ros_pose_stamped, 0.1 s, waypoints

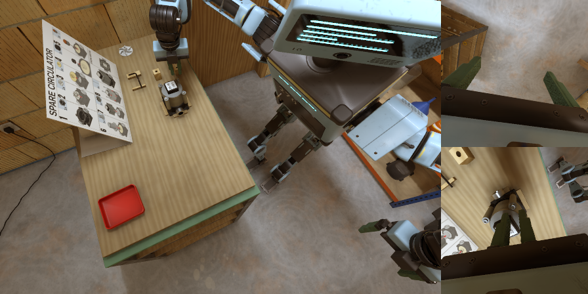R 405 -365 180, 0 1 -100, -89 45 1, 16. L 307 463 231, 0 0 -100, 0 100 0, 110. Base. Camera 646 215 838, -26 -32 -91, -81 59 3
right_pose: {position: {x: 0.4049, y: -0.3645, z: 0.1799}, orientation: {x: -0.523, y: 0.852, z: 0.004, w: 0.002}}
right_gripper: {position: 0.0164}
left_pose: {position: {x: 0.3068, y: 0.4628, z: 0.2314}, orientation: {x: 0.000, y: 1.000, z: 0.000, w: 0.001}}
left_gripper: {position: 0.1100}
base: {forward: 0.0000, left: 0.0000, turn_left: 0.000}

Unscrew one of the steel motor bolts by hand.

right_pose: {position: {x: 0.4050, y: -0.3653, z: 0.1751}, orientation: {x: -0.519, y: 0.855, z: 0.003, w: 0.001}}
left_pose: {position: {x: 0.3071, y: 0.4630, z: 0.2311}, orientation: {x: 0.000, y: 1.000, z: 0.000, w: 0.000}}
base: {forward: -0.0001, left: -0.0005, turn_left: -0.001}
